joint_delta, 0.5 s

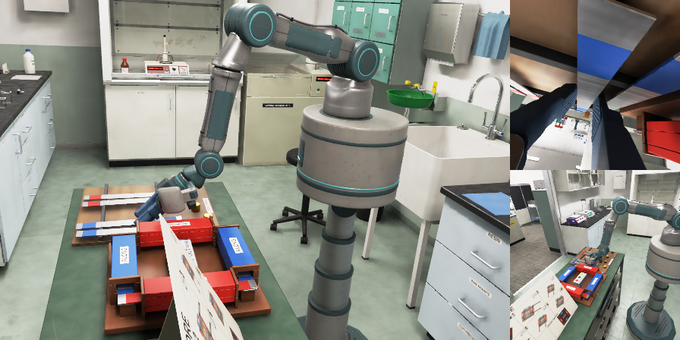R joints -42 71 98 23 -37 -6, 581 413 909, 68 29 -67, -40 92 0, 29. Torso joints 415. Base. Camera 172 1477 1492, 9 -93 -35, -99 -12 6

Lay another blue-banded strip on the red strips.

R500456531506513492471 B500500500
